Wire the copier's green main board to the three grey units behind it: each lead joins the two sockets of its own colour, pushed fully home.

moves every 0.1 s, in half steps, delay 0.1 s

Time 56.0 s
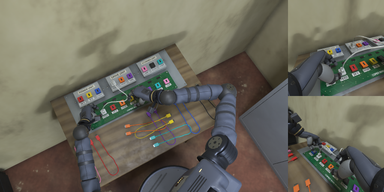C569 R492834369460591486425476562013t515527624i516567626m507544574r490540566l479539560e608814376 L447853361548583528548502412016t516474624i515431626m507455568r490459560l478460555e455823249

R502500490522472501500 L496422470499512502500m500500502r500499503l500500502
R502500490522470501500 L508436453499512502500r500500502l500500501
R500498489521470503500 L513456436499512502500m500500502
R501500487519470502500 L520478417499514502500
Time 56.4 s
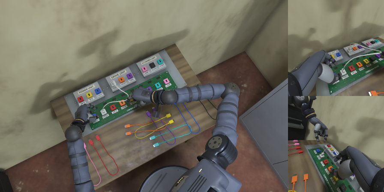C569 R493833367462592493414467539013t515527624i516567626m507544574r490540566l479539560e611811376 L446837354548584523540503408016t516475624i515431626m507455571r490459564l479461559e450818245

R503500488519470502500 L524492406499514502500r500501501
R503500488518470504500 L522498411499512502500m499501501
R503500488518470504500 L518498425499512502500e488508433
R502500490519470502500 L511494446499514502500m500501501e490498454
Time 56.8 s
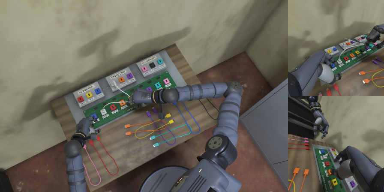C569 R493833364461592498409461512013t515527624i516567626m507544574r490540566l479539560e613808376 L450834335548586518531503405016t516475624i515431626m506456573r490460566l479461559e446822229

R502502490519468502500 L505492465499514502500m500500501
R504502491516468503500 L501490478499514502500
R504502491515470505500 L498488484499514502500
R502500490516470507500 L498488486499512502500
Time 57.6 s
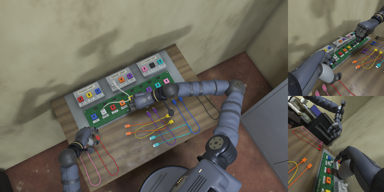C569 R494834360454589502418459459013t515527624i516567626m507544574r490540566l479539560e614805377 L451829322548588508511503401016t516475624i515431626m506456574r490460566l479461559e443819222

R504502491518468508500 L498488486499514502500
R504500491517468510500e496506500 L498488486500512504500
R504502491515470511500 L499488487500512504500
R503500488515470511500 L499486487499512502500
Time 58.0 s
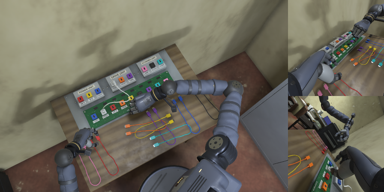C569 R495834358448585501434461436013t515527624i516567626m507544574r490540566l479539560e613807377 L451827319546589504501503400016t516475624i515431626m506456574r490460566l479461559e442817222

R504502491517468510500 L498488486499512502500
R503502493517468510500 L497488488499514502500
R502502490517470512500 L498488486499514502500
R504502491516472514500 L498486486498512504500
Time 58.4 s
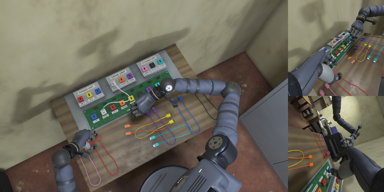C569 R495834355441581498455465418013t515527624i516567626m507544574r490540566l479539560e610810376 L450824316545589499491503400016t516475624i515431626m506456574r490460566l479461559e442815223

R504500491516472514500 L498486486498512504500
R504502491516470514500 L499488487499512502500
R500504489516470514500 L498488486499512502500
R496514479516472514500 L498488486501512503500
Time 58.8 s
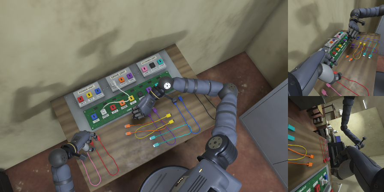C569 R496834353433574494478472406013t515527624i516567626m507544574r490540566l479539560e608813376 L450821313542590494482502402016t516475624i515431626m506456574r490460566l479461559e441813223

R490524467518474514500e481518498 L498488486501512503500
R485542456517474516500e476526496 L498486486498512504500
R481556450517474516500 L499486487498514504500
R484568458517474516500 L499488487499514502500
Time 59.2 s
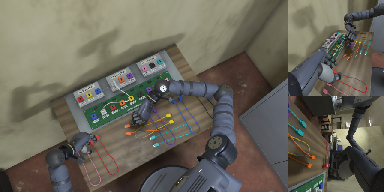C569 R494839346427567488501483401013t515527624i516567626m507544574r490540566l479539560e603818375 L449818309540591490473501404016t516475624i515431626m506456574r490460566l479461559e440810224

R488572468517476516500 L498488486499512502500
R493572477513482515500 L497488488499508502500
R496564485510486511500 L499490488499506502500
R497546492506492505500 L500492491
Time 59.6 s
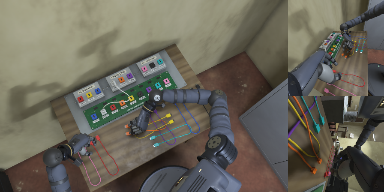C569 R490854338422559482520497402013t515527624i516567626m507544574r490540566l479539560e599827372 L448816306537592486465500407016t516475624i515431626m506456574r490460566l479461559e440808224

R498528495 L500496496500502500500
R499514497 L499498497
R500504500500500500500
hold
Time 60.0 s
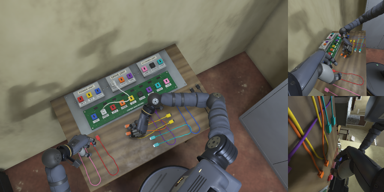C569 R490862337421558481523500403013t515527624i516567626m507544574r490540566l479539560e598831370 L448815305536592485463500407016t516475624i515431626m506456574r490460566l479461559e440808224

R500498500
hold
hold
hold
R500498500
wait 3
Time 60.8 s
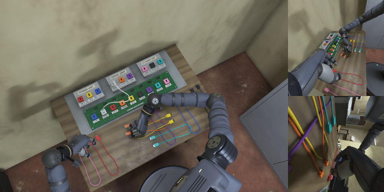C569 R490861337421558481524500403013t515527624i516567626m507544574r490540566l479539560e598831370 L448815305536592485463500407016t516475624i515431626m506456574r490460566l479461559e440808224

R501508498
R501516498e500498500
R500526500501500498500
R499530502
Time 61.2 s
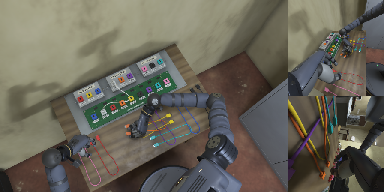C569 R490864337421558481524500403013t515527624i516567626m507544574r490540566l479539560e598831370 L448814305536592485463500407016t516475624i515431626m506456574r490460566l479461559e440808224

R501528498
R501518498
R502510501
hold
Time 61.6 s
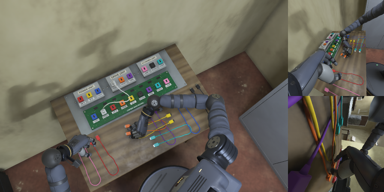C569 R490869337421559481524500403013t515527624i516567626m507544574r490540566l479539560e597832369 L448815305536592485463500407016t516475624i515431626m506456574r490460566l479461559e440808224

R500500500
Rt500504500i500494499
Rt500505500
Ri500494500
Rt500504500i500496500
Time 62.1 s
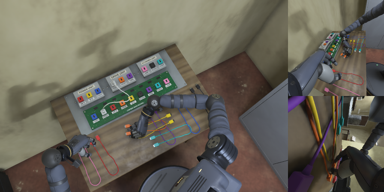C569 R490869337421559481524500403008t515530624i516563625m507544574r490540566l479539560e597833369 L448815305536592485463500407016t516475624i515431626m506456574r490460566l479461559e440808224

Rt500500499i499500500
Rt501513496i502488495m500500499r500500499l500500499
Rt503526490i505475489m500500497r500500497l501500497
Rt504534484i507468483
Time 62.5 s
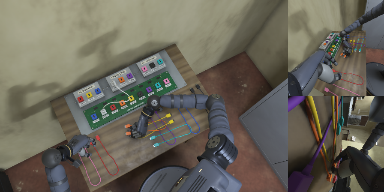C569 R490869337421559481524500403005t515532624i516560625m507544574r490540566l479539559e597833369 L448815305536592485463500407016t516475624i515431626m506456574r490460566l479461559e440808224

Rm500500497r500500497l501501497
Rt504533484m500500497r500500497l501500498
Ri506468483m500500497l500500498
Rm500500497r500500497l500500498
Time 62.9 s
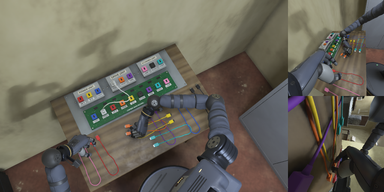C569 R490869337421559481524500403002t515534623i516559625m507544570r490540562l479540556e597833369 L448815305536592485463500407016t516475624i515431626m506456574r490460566l479461559e440808224

hold
Ri506468483m500500497r500501497l500501498
L502500501
R500494500m500500497l500501498 L504500502
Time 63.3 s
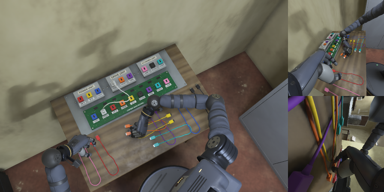C569 R490869337421559481524500403002t514534623i517559625m507544567r491540559l479540553e597833369 L448815305536592485463500407016t516475624i515431626m506456574r490460566l479461559e440808224

R500484500m500500497r499501498 L506500505
R498468499 L509500510
R494452499500502500500 L512500516
R488434501503504499500 L515500520
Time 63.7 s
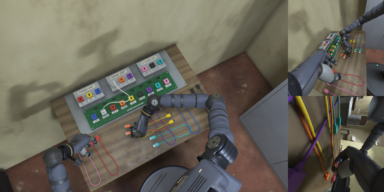C569 R490866337421559481523500403003t514534623i516559625m507544563r490542556l478541552e597831369 L449815306536592485463500407016t516475624i515431626m506456574r490460566l479461559e440808225

R484420502505506498500 L515500520
R482412501507510499500e482462525 L515498520
R480408500508512497500 L517498521
R478406499506512496500t506532485m500501499r500502499l500501499 L517500521
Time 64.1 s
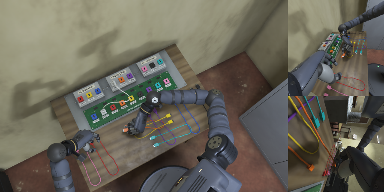C569 R487849337421560487519503402002t514534623i516559625m507544563r490542556l478541551e595825374 L453815311536592485462500407016t516475624i515431626m506456574r490460566l479461559e441808229

R478406499506512496500 L516500523
R478408499505514498500 L514500522
R479408497505514498500 L517500521
R478406499505514498500 L517500521
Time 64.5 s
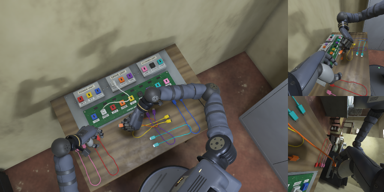C569 R482828338422563498509508401003t515534624i516559625m507545562r490543555l478542551e587817378 L456815316536592485463500407016t516475624i515431626m506456574r490460566l479461559e442808233

R478406499505514498500e457454514 L517498521
R478408499503514497500e453448512 L517500521
R478408499501516498500 L517500521
R480408500501516498500 L517500521e503492517
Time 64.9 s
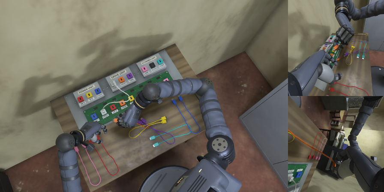C569 R477807338424564509498512401003t515534624i516559625m507545562r490543555l478542550e577807381 L460815320536592485462500407016t516475624i515431626m506456574r490460566l479461559e443807237

R480406500499514497500 L516500523
R478408499498514499500 L517500521
R478408499498516499500 L517500521
R479406502496516498500 L517500521
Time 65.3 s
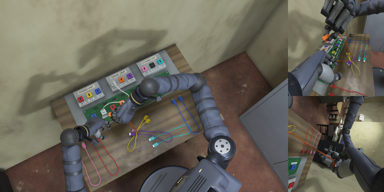C569 R473787338426565517487511402003t515534624i516559625m507545562r490543555l478542550e566795381 L464815325536592485463500407016t516475624i515431626m506456574r490460566l479461559e444806241

R482406501494514499500 L517498521
R485404500494514499500 L517498521
R489400500494514499500e468430484 L517500521
R496396498494514499500e478422481 L517500521
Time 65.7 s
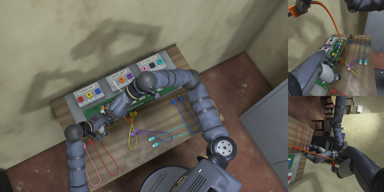C569 R469766339430567523476507403003t515534624i516559625m507545562r490543555l478542550e557782378 L467814330536592485463500407016t516475624i515431626m506456574r490460566l479461559e446806245

R499396497494514499500 L515500520
R501404498492512499500 L515500520
R500416500492510499500 L514498517
R499438502496506500500 L510500513
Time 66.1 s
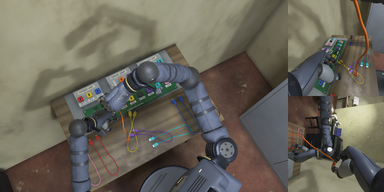C569 R468743339433570526466502406003t515534624i516559625m507545562r490543555l478542550e552766373 L471815335536592485463500407016t516475624i515431626m506456574r490460566l479461559e448805250

R500460500497504501500 L505500509
R500482500
hold
R500500500
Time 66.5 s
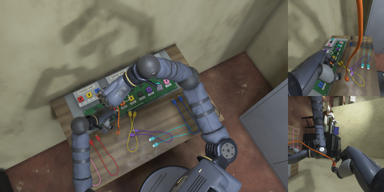C569 R468734339434571526463500407003t515534624i516559625m507545562r490543555l478542550e550759370 L472815337536592485463500407016t516475624i515431626m506456574r490460566l479461559e448805251

hold
hold
hold
hold
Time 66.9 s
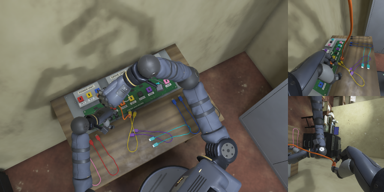C569 R468734339434570526463500407003t515534624i516559625m507545562r490543555l478542550e550759370 L472815337536592485463500407016t516475624i515431626m506456574r490460566l479461559e448805251

hold
hold
hold
hold
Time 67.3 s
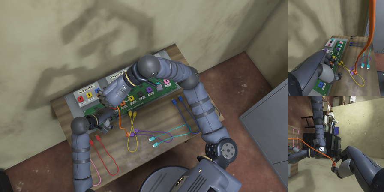C569 R468734339434570526463500407003t515534624i516559625m507545562r490543555l478542550e550759370 L472815337536592485463500407016t516475624i515431626m506456574r490460566l479461559e448805251

hold
hold
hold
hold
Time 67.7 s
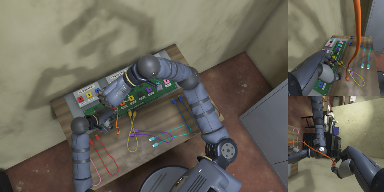C569 R468734339434570526463500407003t515534624i516559625m507545562r490543555l478542550e550759370 L472815337536592485463500407016t516475624i515431626m506456574r490460566l479461559e448805251

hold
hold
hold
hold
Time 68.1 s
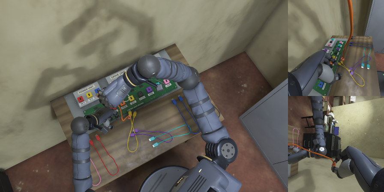C569 R468734339434570526463500407003t515534624i516559625m507545562r490543555l478542550e550759370 L472815337536592485463500407016t516475624i515431626m506456574r490460566l479461559e448805251

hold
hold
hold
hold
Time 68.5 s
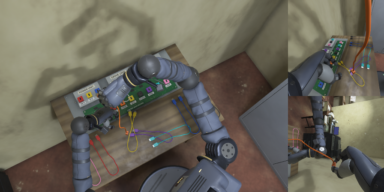C569 R468734339434570526463500407003t515534624i516559625m507545562r490543555l478542550e550759370 L472815337536592485463500407016t516475624i515431626m506456574r490460566l479461559e448805251

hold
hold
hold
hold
